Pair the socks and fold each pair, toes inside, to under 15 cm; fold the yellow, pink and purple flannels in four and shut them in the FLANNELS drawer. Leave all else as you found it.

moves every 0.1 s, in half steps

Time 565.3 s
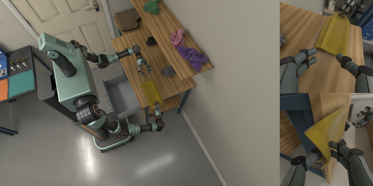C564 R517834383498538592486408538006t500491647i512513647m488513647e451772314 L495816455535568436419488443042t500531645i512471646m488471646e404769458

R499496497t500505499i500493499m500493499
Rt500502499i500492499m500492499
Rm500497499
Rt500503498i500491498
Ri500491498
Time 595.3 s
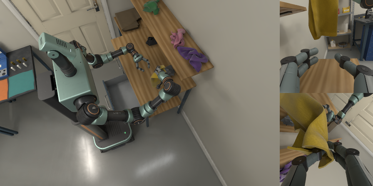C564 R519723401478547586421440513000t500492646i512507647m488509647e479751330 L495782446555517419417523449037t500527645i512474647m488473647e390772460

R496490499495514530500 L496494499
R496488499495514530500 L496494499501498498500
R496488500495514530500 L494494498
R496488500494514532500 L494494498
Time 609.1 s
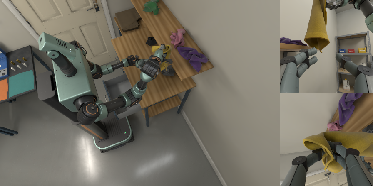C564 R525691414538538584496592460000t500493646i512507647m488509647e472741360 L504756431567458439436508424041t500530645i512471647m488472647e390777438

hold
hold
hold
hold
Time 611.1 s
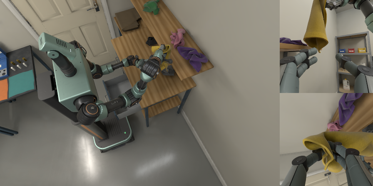C564 R525691414538538584496592460000t500493646i512507647m488509647e472742360 L504756431567458439436508424041t500530645i512471647m488472647e390777438

hold
hold
hold
hold
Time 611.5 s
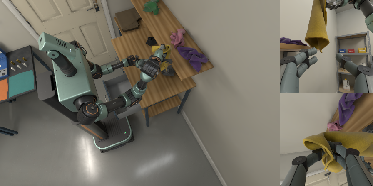C564 R525691414538538584496592460000t500493646i512507647m488509647e472742360 L504756431567458439436508424041t500530645i512471647m488472647e390777438

hold
hold
hold
hold
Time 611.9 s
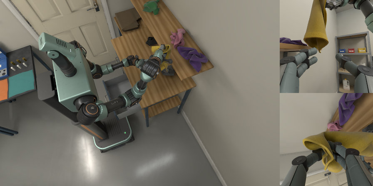C564 R525691414538538584496592460000t500493646i512507647m488509647e472742360 L504756431567458439436508424041t500530645i512471647m488472647e390777438

L483474506502498507500t500499500m500501500
L468448518506498513500t500496499i500503499m500504499
L460438521507498515500t500499500i500501500m500501500
L460438521505498515500
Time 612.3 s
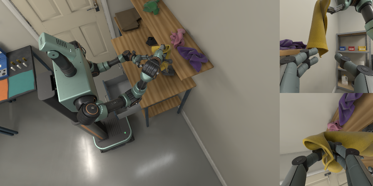C564 R525691414538538584496592460000t500493646i512507647m488509647e472742360 L498747434571466439436504423038t500528645i512473646m488473647e383778443

L462436522505496515500m500499500
L467436520505496515500
L477428510506498513500
L489416502508498512500
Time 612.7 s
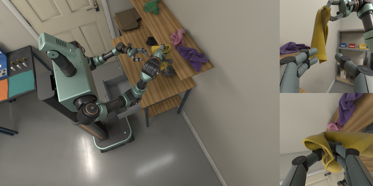C564 R525691415538538584496592460000t500493646i512507647m488509647e472742360 L492733438576477439437501422039t500528645i512472647m488473647e375774455

R499498497 L496410499508498512500
L499412497507498511500
L498412499507498511500
L498410499507498511500
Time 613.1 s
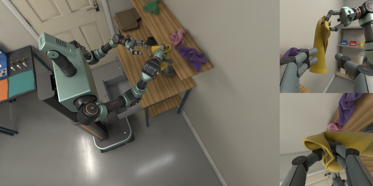C564 R525691415538538584496592460000t500493646i512507647m488509647e472742360 L492714438578487439439501421039t500528645i512472647m488473647e381769467

L496410499507498511500
L496418499507498511500
L497448497
L499480497501498503500
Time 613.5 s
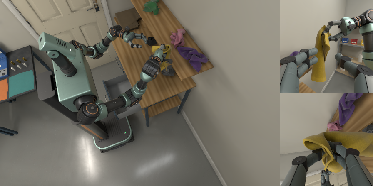C564 R525691415538538584496592460000t500493646i512507647m488509647e472742360 L492701439580495440440500420039t500528645i512472647m488473647e391762477

hold
L497498497500500500500
hold
hold
hold
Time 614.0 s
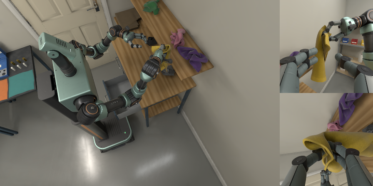C564 R525691415538538584496592460000t500493646i512507647m488509647e472742360 L492701439580495440440500420039t500528645i512472647m488473647e391762476

hold
hold
hold
hold
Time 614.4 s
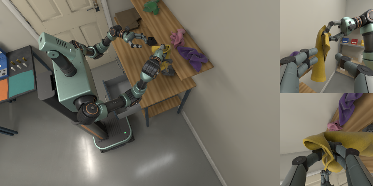C564 R525691415538538584496592460000t500493646i512507647m488509647e472742360 L492701438580495440440500420039t500528645i512472647m488473647e391762476

hold
hold
hold
hold
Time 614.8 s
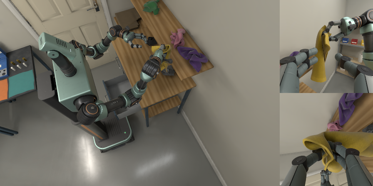C564 R525691415538538584496592460000t500493646i512507647m488509647e472742360 L492701438580495440440500420039t500528645i512472647m488473647e391762476

hold
hold
hold
hold
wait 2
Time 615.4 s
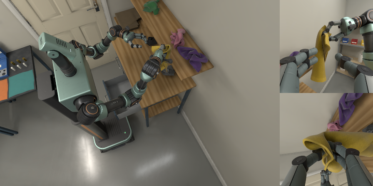C564 R525691415538538584496592460000t500493646i512507647m488509647e472742360 L492701438580495440440500420039t500528645i512472647m488473647e391762476

L507494492495506507500
L518490487490512515500t500495499i500504499m500504499
L523488485489516519500t500498500i500503500m500502500
L523490485489514519500t500494499i500504499m500505499
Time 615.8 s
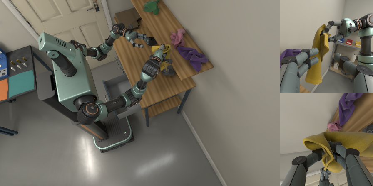C564 R525691415538538584496592460000t500493646i512507647m488509647e472742360 L496700436575499433434488426033t500526645i512475646m488475646e400762473

L520490486486514520500t500500501i500501501m500500501
L518490486488514521500
L518490486488514519500
L521490484488514519500t500501500
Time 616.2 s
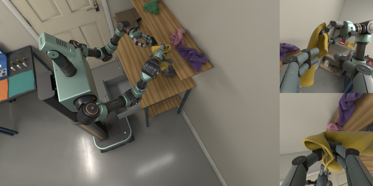C564 R525691415538538584496592460000t500493646i512507647m488509647e472742360 L500698434567502426430471435033t500526646i512475647m488475647e411760468

L521490484487514518500
L520490486489512517500
L516494485494508511500
L511496483
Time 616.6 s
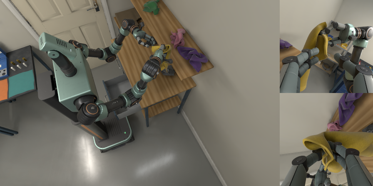C564 R525691415538538584496592460000t500493646i512507647m488509647e472742360 L505697431561504421428460443034t500526646i512475647m488475647e420757464

L509500482
L507498481
L507498481
L509498482
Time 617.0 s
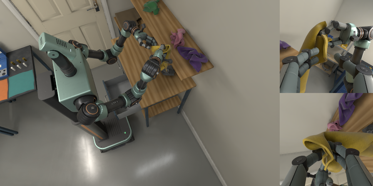C564 R525691415538538584496592460000t500493646i512507647m488509647e472742360 L507697427561504421428460443034t500526646i512475647m488475647e423757459

L509500482
L509500482
L509500482
L509498482
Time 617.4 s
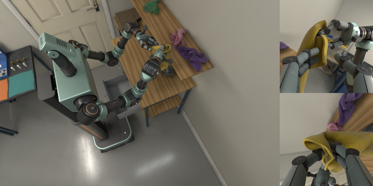C564 R525691415538538584496592460000t500493646i512507647m488509647e472742360 L509698424561504421428460443034t500526646i512475647m488475647e426757454

hold
hold
L496498499
hold
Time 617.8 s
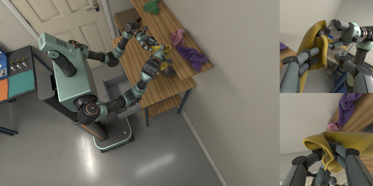C564 R525691415538538584496592460000t500493646i512507647m488509647e472742360 L510698423561504421428460443034t500526646i512475647m488475647e427757452

hold
Lt500498500i500503500m500503500
L499498497t500495500i500506500m500506500
Lt500495500m500506500
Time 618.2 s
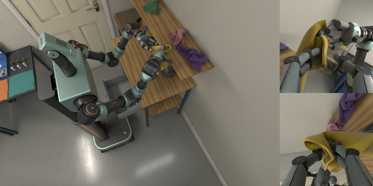C564 R525691414538538584496592460000t500493646i512507647m488509647e472742360 L510698423561504421428460443027t500523646i512479647m488478647e427757452

L499498497t500495500i500506500m500506500
Lt500495500i500506500m500506500
Lt500495500i500506500m500506500
Lt500495500i500506500m500506500
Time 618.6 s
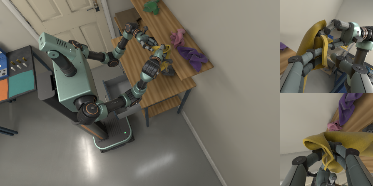C564 R525691415538538584496592460000t500493646i512507647m488509647e472742360 L510698423561504421428460443014t500517646i512486647m488485647e427757452

Lt500495500i500506500m500506500
Lt500495500i500506500m500506500
Lt500495500i500506500m500506500
Lt500495500i500506499m500507499
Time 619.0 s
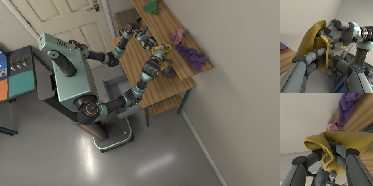C564 R525691415538538584496592460000t500493646i512507647m488509647e472742360 L510698423561504421428460443003t500512646i512492648m488491648e427757452

Lt500494500i500507499m500507499
Lt500494499i500508499m500507499
Lt500496498i500504498m500504498
Lt500486494i500512495m500511495
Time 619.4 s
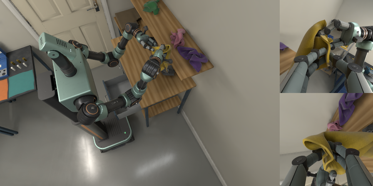C564 R525691415538538584496592460000t500493646i512507647m488509647e472742360 L510698423561504421428460443001t500511647i512492648m488493648e427757452

Lt500478489i500518491m500517491
Lt500474486i500522489m500521490
hold
Lm500520490
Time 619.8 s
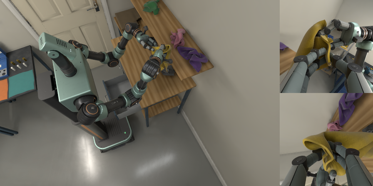C564 R525691415538538584496592460000t500493646i512507647m488509647e472742360 L510698423561504421428460443000t500511647i512492649m488495647e427757452

L499498497
hold
L499498497
L499500497
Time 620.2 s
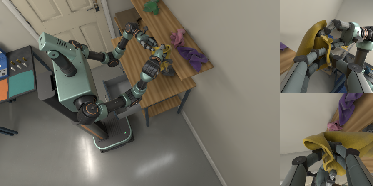C564 R525691415538538584496592460000t500493646i512507647m488509647e472742360 L510698423561504421428460443000t500511647i512492649m488495647e427757452

hold
L499498497
L499498497
L500498496
hold
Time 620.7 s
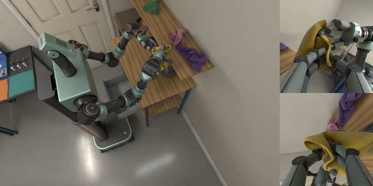C564 R525691415538538584496592460000t500493646i512507647m488509647e472742360 L511698422561504421428460443000t500511647i512492649m488495647e427757451

L499498497
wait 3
Rt500517490i500487493m500487493
Rt500499497i500503498m500502498
Rt500481500i500517499m500516500
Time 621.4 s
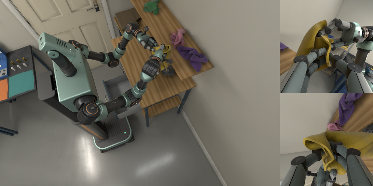C564 R525691415538538584496592460003t500491645i512509646m488511646e472742360 L511698422561504421428460443000t500511647i512492649m488495647e427757451

Rt500479501i500521500m500519501
Rt500478500i500521500m500519500
Rt500490500i500510500m500508500
Rt500497500i500503500
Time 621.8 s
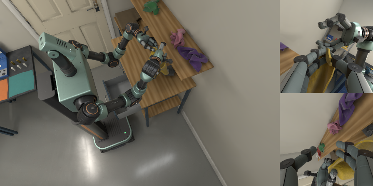C564 R525691415538538584496592461044t500469645i512530646m488530647e472742360 L511698422561504421428460443000t500511647i512492649m488495647e427757451

Rm500499500
Rt500501500i500499500
hold
R497498497
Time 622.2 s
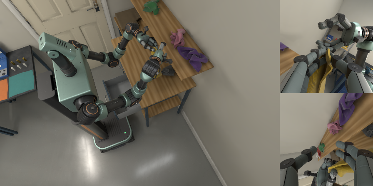C564 R525691415538538584496592461042t500470645i512529647m488529647e472742360 L511698422561504421428460443000t500511647i512492649m488495647e427757451

R494496493
R492494488
R491492484
R492492486
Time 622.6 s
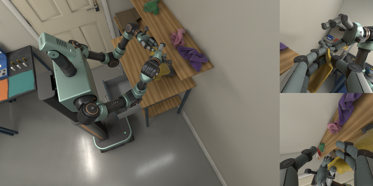C564 R524690412538538584496592461042t500470645i512529647m488529647e473742359 L511698422561504421428460443000t500511647i512492649m488495647e427757451

hold
hold
hold
hold
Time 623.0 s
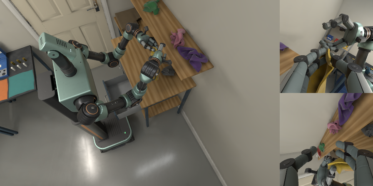C564 R524690412538538584496592461042t500470645i512529647m488529647e473742359 L511698422561504421428460443000t500511647i512492649m488495647e427757451

hold
hold
hold
hold
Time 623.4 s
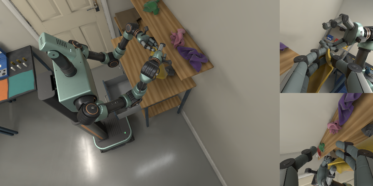C564 R524690412538538584496592461042t500470645i512529647m488529647e473742359 L511698422561504421428460443000t500511647i512492649m488495647e427757451

hold
hold
hold
hold
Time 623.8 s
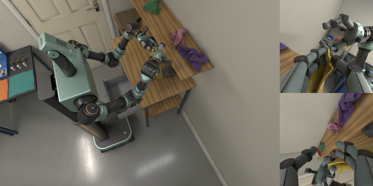C564 R524690412538538584496592461042t500470645i512529647m488529647e473742359 L511698422561504421428460443000t500511647i512492649m488495647e427757451

hold
R496496483 L496498500
R493494472t500506499i500496499m500496499 L494498504
R492492465t500503500i500497500m500497500 L494498504
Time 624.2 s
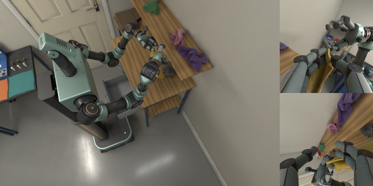C564 R523690409538538584496592460038t500472645i512527646m488527646e475742356 L510698423561504421428460443000t500511647i512492649m488495647e427757452

R492492465t500506499i500495499m500495499 L492498503
R492492465t500499500i500501500m500501500 L492498503
R491494467i500501500m500501500 L494498504
R491494467t500498501i500501501 L494498504
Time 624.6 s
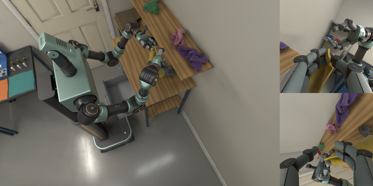C564 R522688402538538584496592461036t500473645i512526646m488526646e479742348 L509698424561504421428460443000t500511647i512492649m488495647e426757454

R493496467501498498500 L493498506
R494510470500492489500 L490500505508500497500
R495528474497486480500 L487502506515502495500
R494538476495482474500 L485502505520502493500
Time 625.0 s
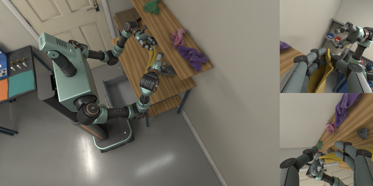C564 R521692396536536586507591459037t500473646i512526647m488526646e481746337 L508699426561508421427466441000t500511647i512492649m488495647e425757456

R493538478495480474500 L485502505522502493500
R493536480495480474500 L485504505522502493500
R493536478495480474500 L485504505520504493500
R493536478495480474500 L485504505520504493500
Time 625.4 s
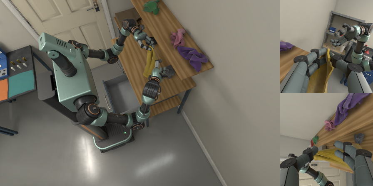C564 R520700392530533590530586458037t500473646i512526647m488526646e478753322 L505700427560517421424479438000t500511647i512492649m488495647e426755459

R493538478495480474500 L485504505520502493500
R495536479497480475500 L485504505520502493500
R495536479497480475500 L485504507520502493500
R495538479495480473500 L485502507522502493500
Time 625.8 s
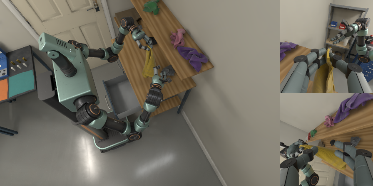C564 R519708387522531592552577462037t500473646i512526647m488526646e474756307 L502702428560525424423493437000t500510647i512492649m488495647e426754461

R494538481495482473500 L485504505520502493500
R494540487496484471500 L488502504515502493500
R491544495499486470500 L490502503512502496500
R492546499499486468500 L493500502510502497500
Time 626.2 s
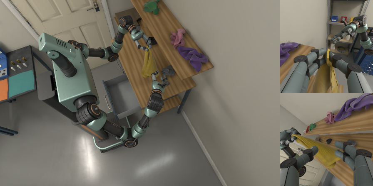C564 R518718385518529594571563467037t500473646i512526647m488526646e468759297 L501703429560531426422503438000t500510646i512492649m488496647e426753463

R492546499499488468500 L493500502508502497500
R494546498499488468500 L491500501508500497500
R492546499500488466500 L491500501508500497500
R492548499500488466500 L493500502508502497500
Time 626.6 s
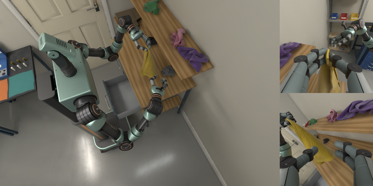C564 R517728385516525596586543474037t500473646i512526647m488526646e460763293 L500703430560534427421508439000t500510646i512492649m488496647e426752463

R492546499499488468500 L493500502508502497500
R494544498499488468500 L493502502510500497500
R494544498499488468500 L493502502510500497500
R494546500500488466500 L491500501507502498500
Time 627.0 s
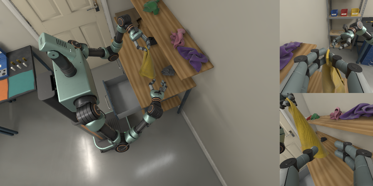C564 R517738385513522597596522482037t500473646i512526647m488526646e453767291 L499704430560537429421514440000t500510646i512492648m488496647e427752463

R492546499499488468500 L491500501507502498500
R492546499500486466500 L492500503508500497500
R494544500500486466500 L493500502508500497500
R494546500499488468500 L493500502508500497500
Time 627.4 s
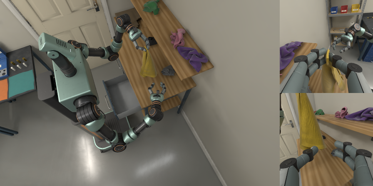C564 R515748385509519598600498491037t500473646i512526647m488526646e447769292 L498704430560540431421518441000t500510646i512492648m488496647e427752463

R494546498499488468500 L491500501508502497500
R493546497499488468500 L491500501510502497500
R492544499500488466500 L493500502510502497500
R494546500500488466500 L493500502508500497500
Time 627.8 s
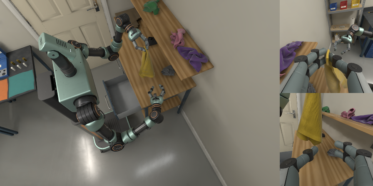C564 R514758385505517598597474500037t500473646i512526647m488526646e443771293 L497705431561543433421524444000t500510646i512493648m488496647e427751463

R494542500499488470500 L493500502508500497500
R496524499499492480500
hold
R498498499
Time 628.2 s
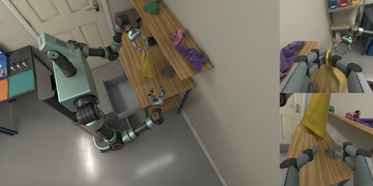C564 R514762385502517599593463504037t500473646i512526647m488526646e442772295 L496705431561544434421526444000t500510646i512493648m488496647e427751463

hold
hold
hold
hold
